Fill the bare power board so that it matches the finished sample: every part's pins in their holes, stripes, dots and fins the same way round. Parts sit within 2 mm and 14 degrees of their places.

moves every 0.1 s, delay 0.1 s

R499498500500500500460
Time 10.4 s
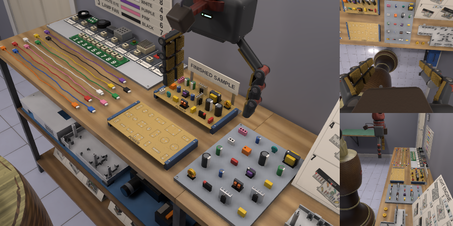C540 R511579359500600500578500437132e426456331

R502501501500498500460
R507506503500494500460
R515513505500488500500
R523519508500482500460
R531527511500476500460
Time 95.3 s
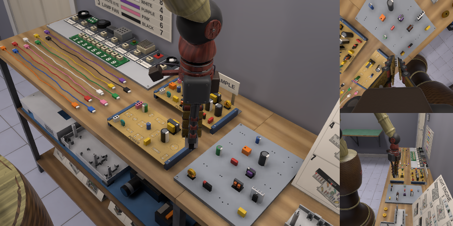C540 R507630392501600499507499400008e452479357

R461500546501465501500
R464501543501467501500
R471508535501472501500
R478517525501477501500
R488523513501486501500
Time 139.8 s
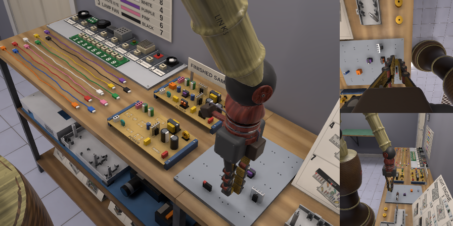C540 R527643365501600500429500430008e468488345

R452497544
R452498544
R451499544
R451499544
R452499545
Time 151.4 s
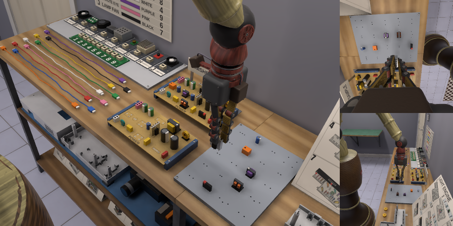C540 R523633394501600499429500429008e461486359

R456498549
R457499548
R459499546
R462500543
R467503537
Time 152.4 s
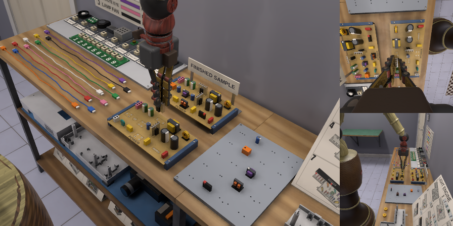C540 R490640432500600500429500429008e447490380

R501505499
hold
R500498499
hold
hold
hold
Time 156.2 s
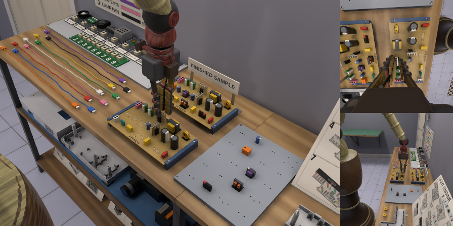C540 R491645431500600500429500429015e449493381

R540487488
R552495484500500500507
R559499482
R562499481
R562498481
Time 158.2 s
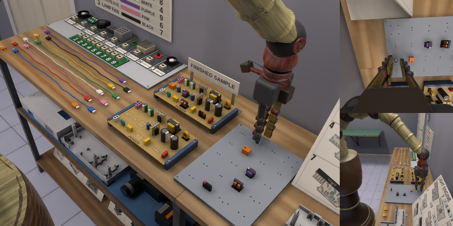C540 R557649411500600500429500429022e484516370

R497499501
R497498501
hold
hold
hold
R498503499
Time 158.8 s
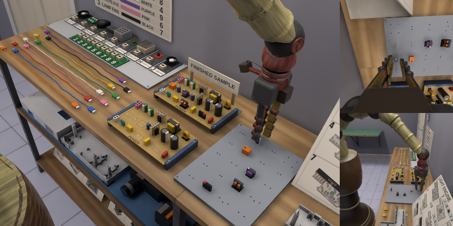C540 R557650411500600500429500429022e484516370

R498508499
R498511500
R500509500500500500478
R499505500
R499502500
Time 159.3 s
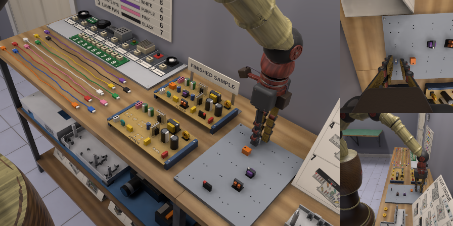C540 R557654411500600500429500429022e485519370

hold
hold
hold
hold
hold
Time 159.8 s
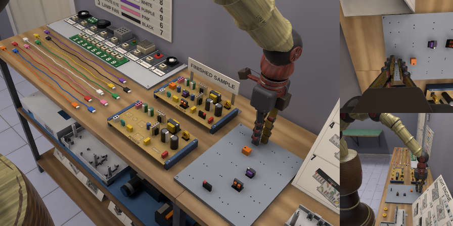C540 R557655411500600500429500429010e485520371

hold
R499497499
hold
hold
hold
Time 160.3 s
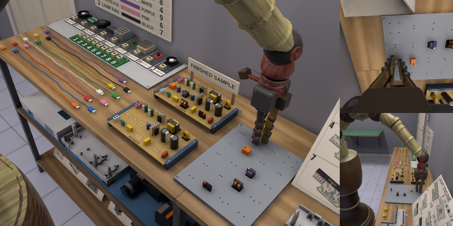C540 R557655411500600500429500429010e485520370

R499491500
R497483500500497500500
R492472501500484500500
R484468503500469500500
R473469506500460500500
R464475508500458500500
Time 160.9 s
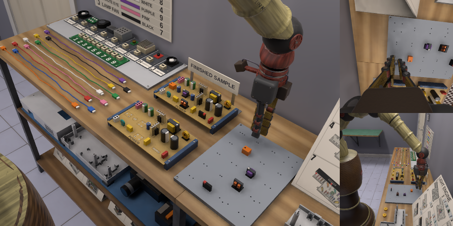C540 R554646412500600500446500416010e481512370

R458483510500458501500
R456487511499458501500
R455492511499458501500
R456494511500459500500
R455497510500459501500
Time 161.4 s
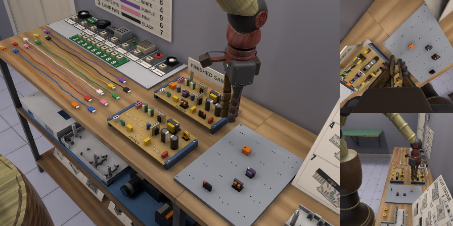C540 R535638417501600500517500401010e469499371

R454498510500458501500
R455498510500458501500
R455498510500458501500
R455498511500458501500
R455499510500458501500
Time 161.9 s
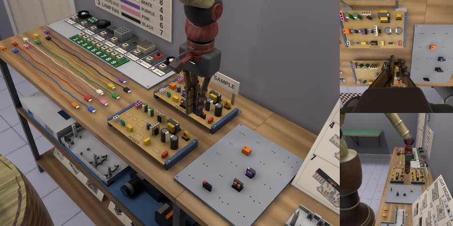C540 R512637423501600500579499438010e458492374

R456498510500458501500
R456498510500458501500
R455500510501458501500
R456502510501459501500
R458505509500460501500
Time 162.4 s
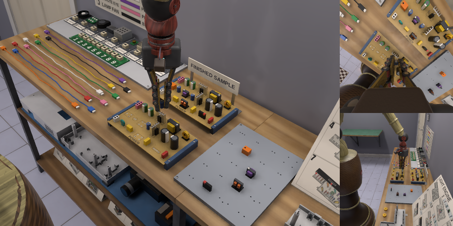C540 R489638429500600500600500508010e446488378

R462510508500462500500
R471516505500465501500
R482517504501470501500
R492515501501481501500
R497511499
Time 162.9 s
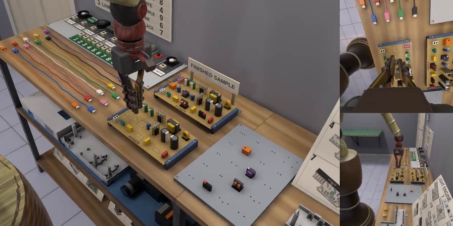C540 R473644433500600499575500566010e439489383

R499505498
hold
hold
hold
hold
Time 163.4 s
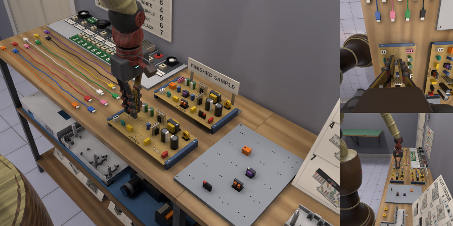C540 R472648433500600500571500571010e440491384

hold
R501498499
R502499498
R502499498
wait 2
R500498499
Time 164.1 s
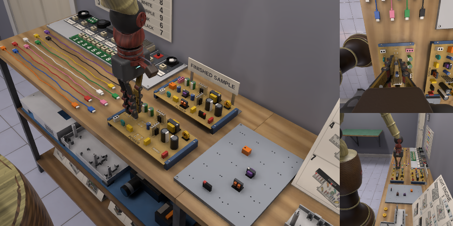C540 R472648433500600500571500571010e440491384

hold
R500499499
R500502499
R500504499
R500505498
R500504498
R500503498
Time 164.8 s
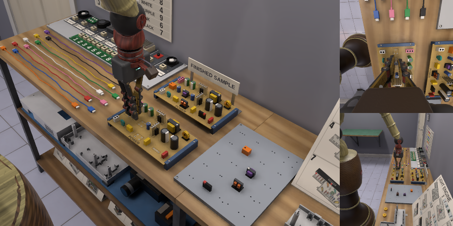C540 R472649433500600500571500571010e441492385

R500502499
R500502499
R500503499
R500503498
hold
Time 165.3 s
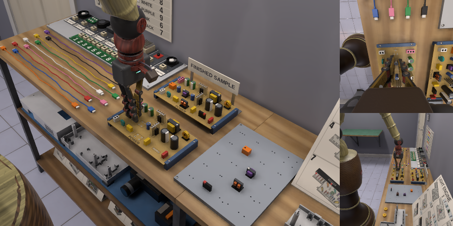C540 R472652433500600500571500571010e441494386

hold
R500499499
R500499499
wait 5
R500498499500500500510
R500498499500500500507
hold
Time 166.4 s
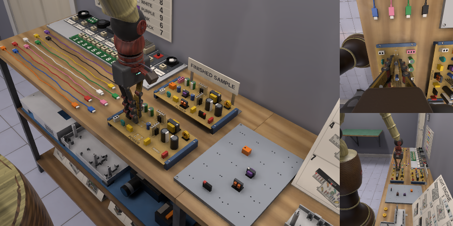C540 R472652433500600500571500571010e441494386

hold
hold
hold
hold
hold
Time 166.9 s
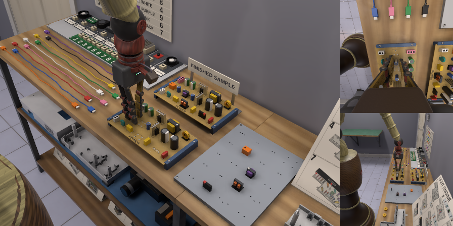C540 R472652433500600500571500571017e441494386

R500490498
R501482497
R507472493
R514471486
R529478474
R541489462500500500509
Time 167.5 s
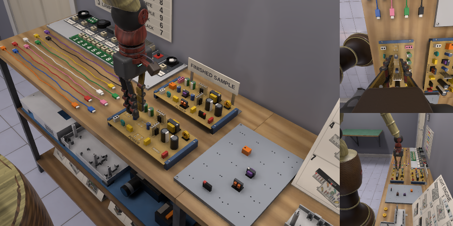C540 R475644431500600500571500571017e440488381

R550496455
R552498454
R552500453
R551499453
R551499453
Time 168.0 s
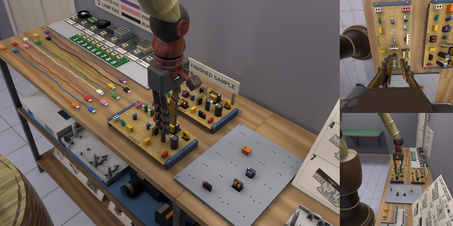C540 R498641410500600501571500571026e452487369

R551499453
R550499454
R549499456
R544501461
R536505466
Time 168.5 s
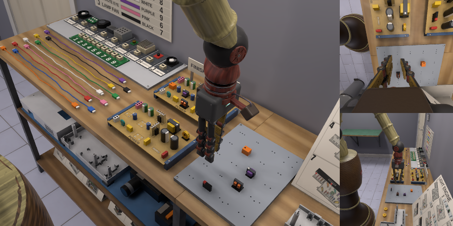C540 R524641387500600501571500571026e466490356

R528509474
R520512481
R511513490
R505511495
R500506499
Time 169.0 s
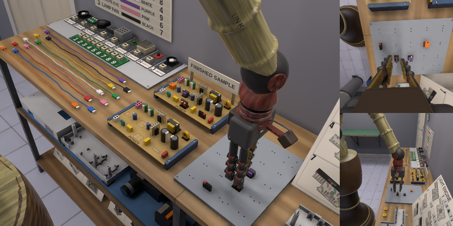C540 R537646374500600501571500571026e475496350

hold
hold
hold
hold
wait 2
R498498500
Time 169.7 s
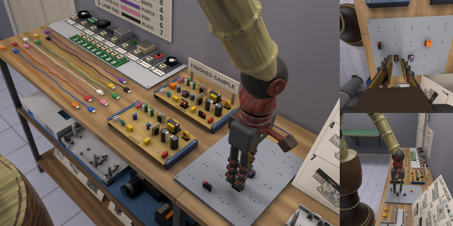C540 R538648374500600500571500571026e476497350

R497498501
hold
hold
hold
R499504499
R499510499
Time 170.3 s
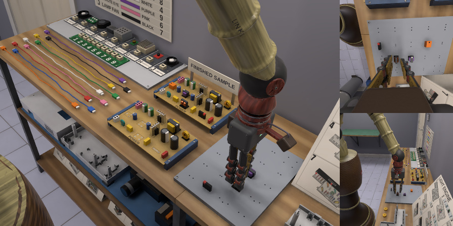C540 R537648374500600500571500571026e475497351

R499512499
R499510500500500500474
R499506500
R498503500
hold
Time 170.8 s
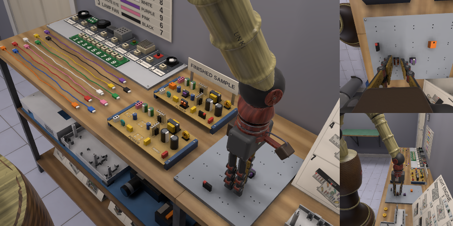C540 R537654374500600500571500571026e478501351

hold
hold
hold
hold
hold
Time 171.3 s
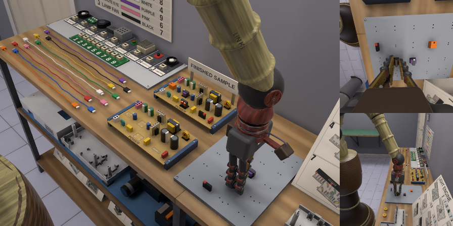C540 R537654374500600500571500571015e478501351

hold
R499492500
R498484500
R494473503
R486468508
R474468516
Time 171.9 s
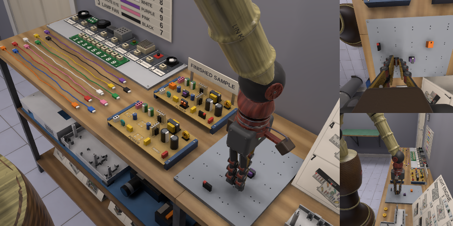C540 R537649374500600500571500571015e475497351

R462473524
R453481530
R448487533
R446493533
R446496534
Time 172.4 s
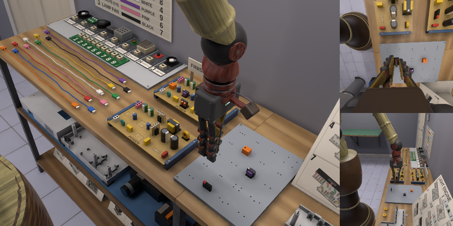C540 R518638387501600500571500571015e461486356

R446498534
R446499534
R449500532
R452502530
R458507526
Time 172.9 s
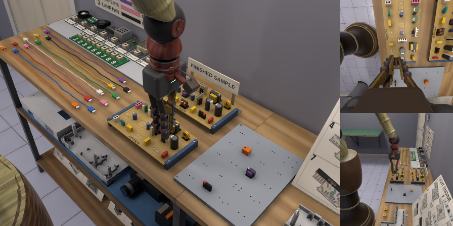C540 R491637404501600499571500571015e447481365

R465511521
R476516514
R485518509
R493516504
R498511500
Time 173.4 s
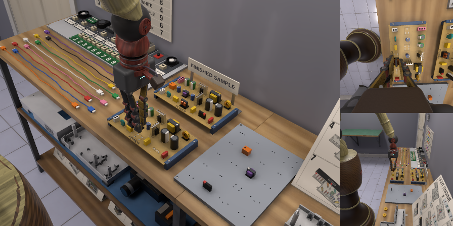C540 R476643415500600500571500571015e441485373

R500505499
R500501499
hold
hold
hold
hold
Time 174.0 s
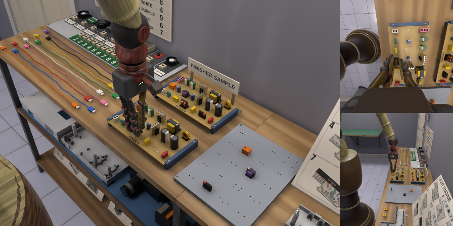C540 R475647415500600500571500571015e442487375

R501499498
hold
hold
R500498498
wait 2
R500500499
R500502499
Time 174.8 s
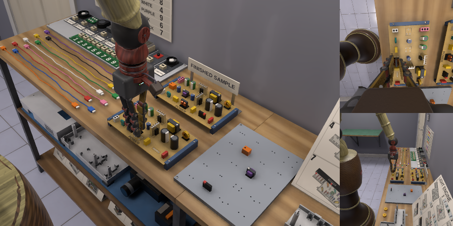C540 R475647415500600500571500571015e442487375

R500504499
R500504499
R500504499
R500503498
R500503498
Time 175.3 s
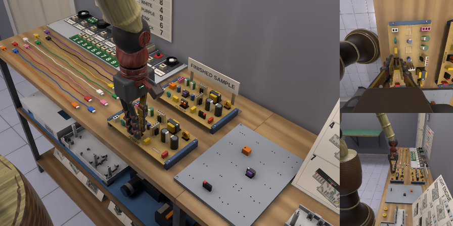C540 R476650415500600500571500571015e443488376

R500503499
R500503499
R500502499
R500501499
hold
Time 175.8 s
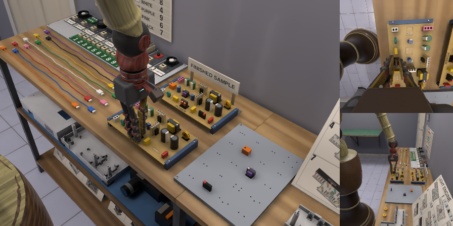C540 R476652415500600500571500571015e444490377

hold
R500499499500500500510
R500498499500500500508
hold
hold
hold
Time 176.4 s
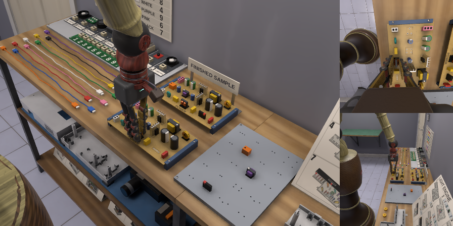C540 R476652415500600500571500571019e444490377

hold
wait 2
R500491499
R500483498
R501473498
R505470494
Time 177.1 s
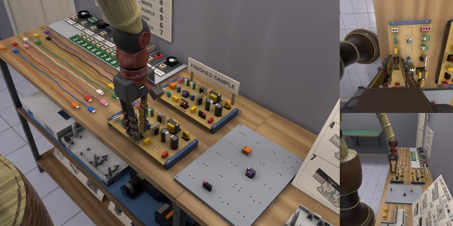C540 R476649415500600500571500571023e443488375

R519476483
R532488468500500500493
R542497459
R546499457
R547499456499500500500
